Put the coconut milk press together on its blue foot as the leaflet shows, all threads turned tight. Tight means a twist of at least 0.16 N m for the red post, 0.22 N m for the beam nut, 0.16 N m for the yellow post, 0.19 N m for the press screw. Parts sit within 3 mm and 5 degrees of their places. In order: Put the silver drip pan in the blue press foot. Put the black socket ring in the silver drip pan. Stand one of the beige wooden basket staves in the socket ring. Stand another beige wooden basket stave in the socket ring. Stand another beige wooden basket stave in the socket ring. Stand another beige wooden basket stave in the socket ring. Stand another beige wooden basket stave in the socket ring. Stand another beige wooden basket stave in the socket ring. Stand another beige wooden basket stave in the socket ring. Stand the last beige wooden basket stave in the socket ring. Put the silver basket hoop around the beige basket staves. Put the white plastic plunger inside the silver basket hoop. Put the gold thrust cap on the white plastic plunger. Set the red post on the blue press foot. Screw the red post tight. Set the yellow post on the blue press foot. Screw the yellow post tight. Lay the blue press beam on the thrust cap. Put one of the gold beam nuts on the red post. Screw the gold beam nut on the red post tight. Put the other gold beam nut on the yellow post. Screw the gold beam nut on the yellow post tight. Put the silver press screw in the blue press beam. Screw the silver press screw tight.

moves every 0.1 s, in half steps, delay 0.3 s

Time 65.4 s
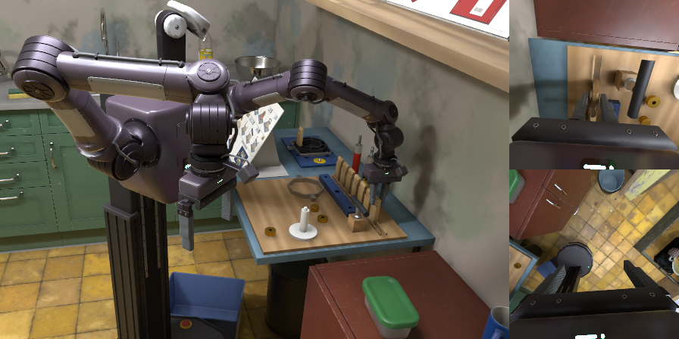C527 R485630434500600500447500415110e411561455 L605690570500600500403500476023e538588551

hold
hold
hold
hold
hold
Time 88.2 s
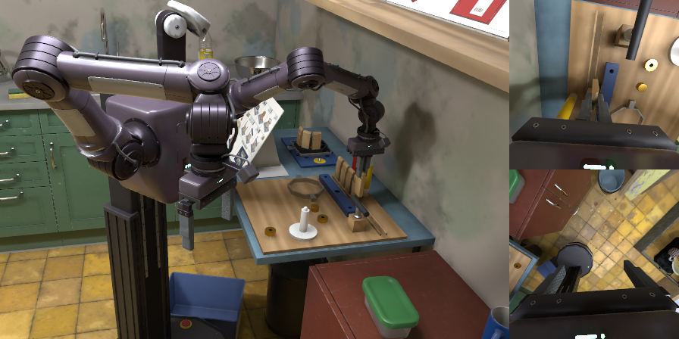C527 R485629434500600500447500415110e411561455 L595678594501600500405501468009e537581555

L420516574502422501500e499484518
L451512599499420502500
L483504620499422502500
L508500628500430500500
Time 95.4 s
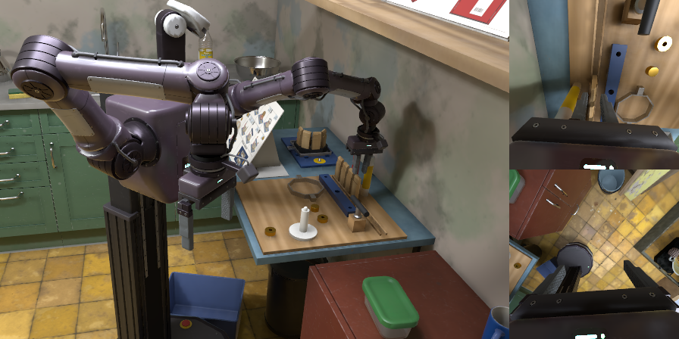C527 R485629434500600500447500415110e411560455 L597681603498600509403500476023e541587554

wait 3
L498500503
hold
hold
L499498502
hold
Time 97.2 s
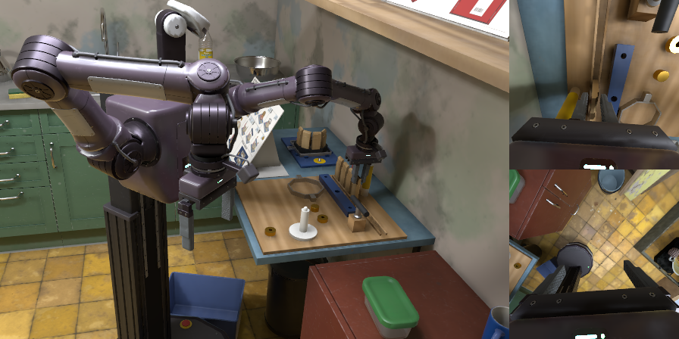C527 R485630434500600500447500415110e411560455 L597690603498600509403500476023e543592554

hold
hold
hold
hold
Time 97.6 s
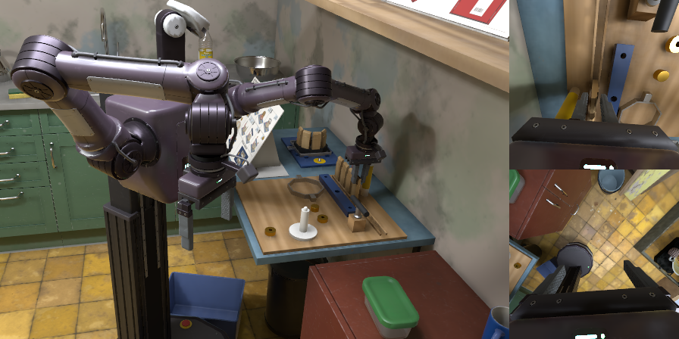C527 R485629434500600500447500415110e411560455 L597690603498600509403500476023e543592554

hold
L497494501
L497466501
L497434501
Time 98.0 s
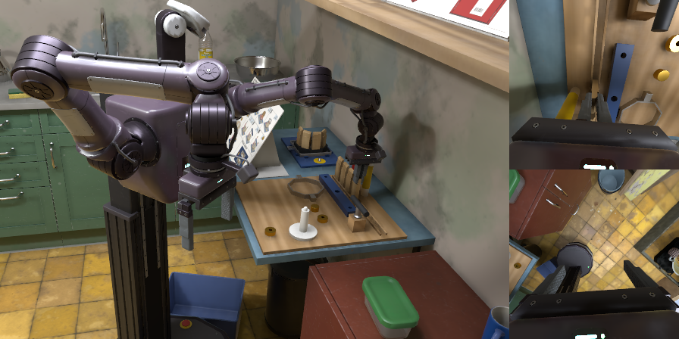C527 R485630434500600500447500415110e411560455 L597690603498600509403500477009e543592554

L496404502e476450509
L493386508500502500500e470442515
L487392518500508500500
L482412527500514500500e476454521
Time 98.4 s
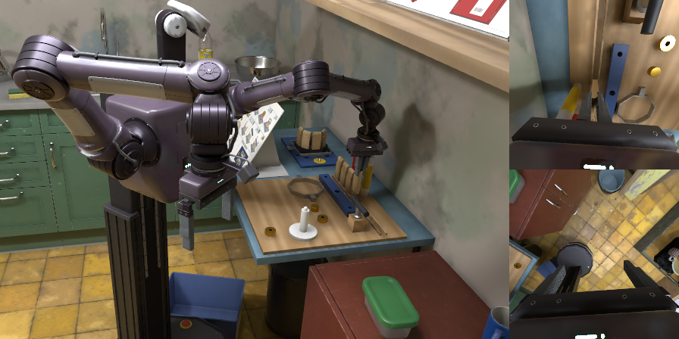C527 R485630434500600500447500415110e411560455 L597680603498600509403500477009e541589554

L477446542500518500500e484462523
L472476560500522500500e501484522
L468492586499524502500e518500529
L468494606500522500500e529504542
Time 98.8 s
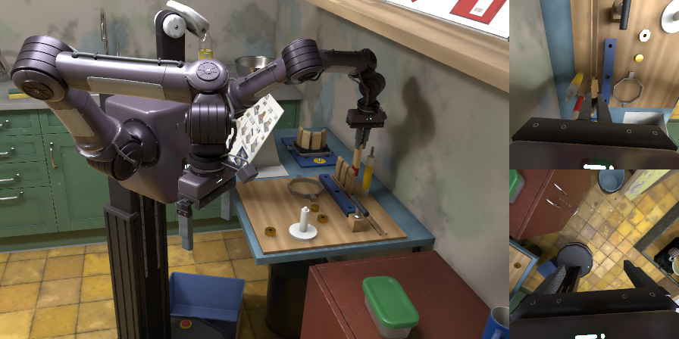C527 R485629434500600500447500415110e411561455 L594658607499600509401501484009e534577557

L470494619500520500500e532504556
L472492623502518501500
L475492622502516501500
L476494620500514500500e522500585
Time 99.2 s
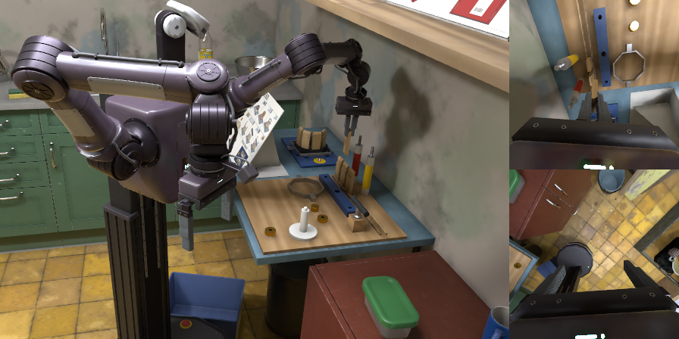C527 R485630434500600500447500415110e411561455 L588656627500600508400500502009e537575564

L476494620501514498500e507488595
L474492619501514498500e502492596
L472492618501512498500e501504598
L471496617502514501500e497512600
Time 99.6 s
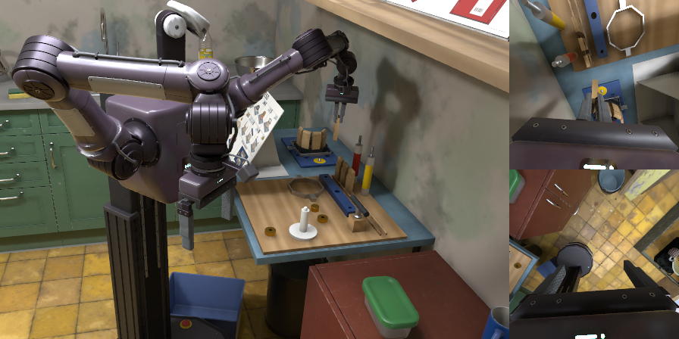C527 R485629434500600500447500415110e411561455 L582655655501600508401500514009e543575582

L466498617502516501500
L459500613501518498500
L448506601501522498500
L439514587501526498500e476518572
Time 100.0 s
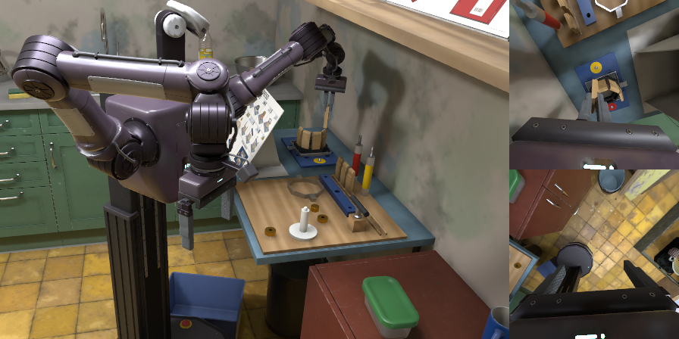C527 R485629434500600500447500415110e411561455 L577654682502600508403499525009e543575605

L439530561503524499500e484514546
L443550534502520501500e501520522
L459572515502514501500
L474586508500510500500
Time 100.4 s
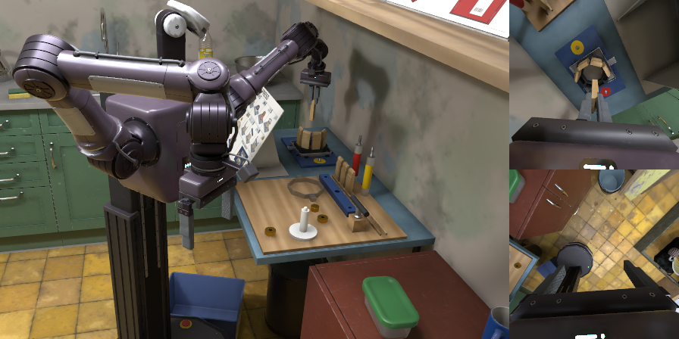C527 R485629434500600500447500415110e411560455 L565657703504600507409501542009e538579625

L486574504
L493548500
L496524500
L497512498
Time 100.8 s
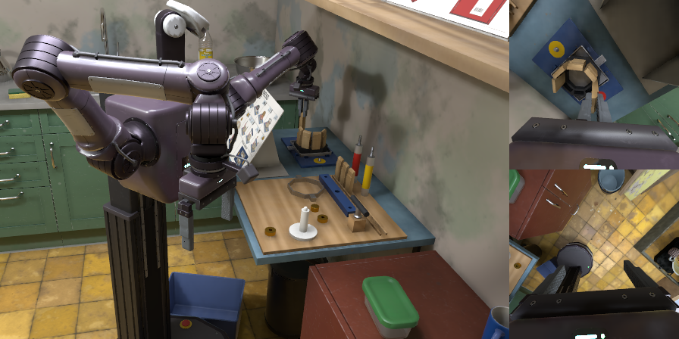C527 R485630434500600500447500415110e412560455 L558674707504600507414500551009e540586630

hold
hold
hold
hold
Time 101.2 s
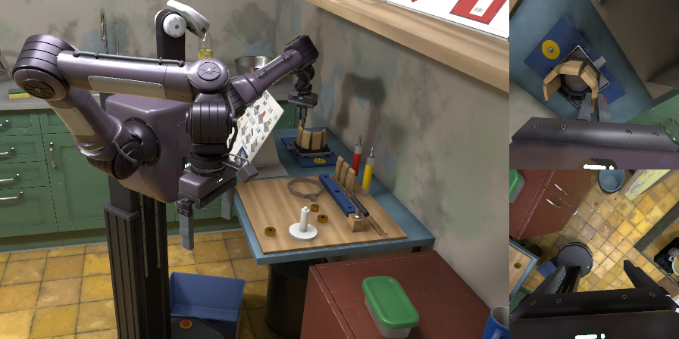C527 R485629434500600500447500415110e412560455 L557680707504600507414500551009e541589631

hold
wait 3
L497496498
hold
L497498498
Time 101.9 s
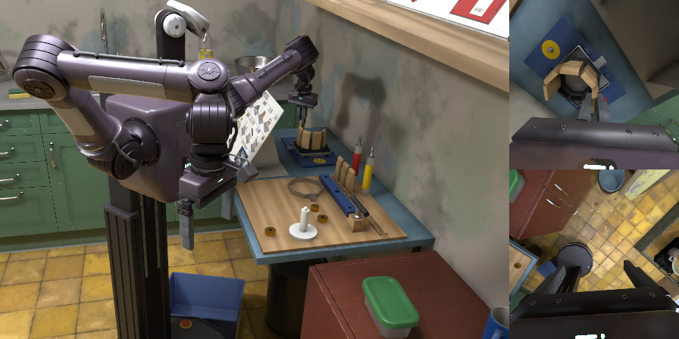C527 R485629434500600500447500415110e412560455 L557680707504600507414500551009e541590631

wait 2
L499502502502500501500
L497506505502502501500
L498510503
L497510501
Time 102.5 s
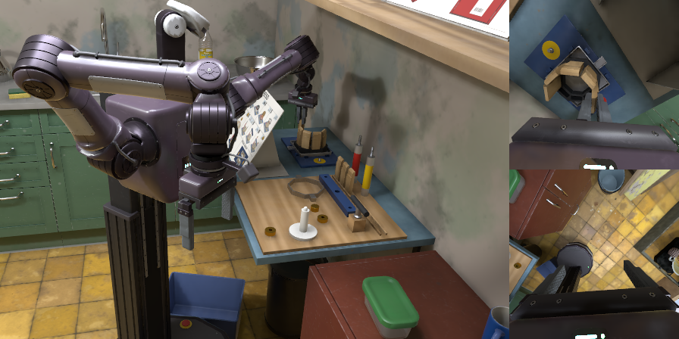C527 R485629434500600500447500415110e412560455 L557679707504600507414500551009e542589630

L497514501
L497518498
L498520499
L498518499
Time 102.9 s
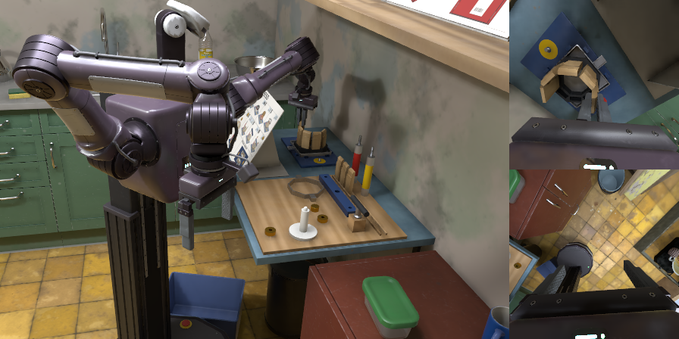C527 R485629434500600500447500415110e412560455 L557682708504600508414499551009e542591631

L498510499
L497502498
hold
hold
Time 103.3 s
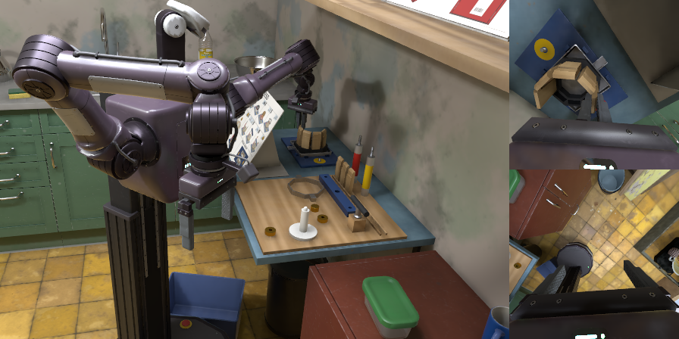C527 R485629434500600500447500415110e412560455 L558686708504600508414499551009e543593632

L497502501500500500514
hold
hold
hold
L498492499
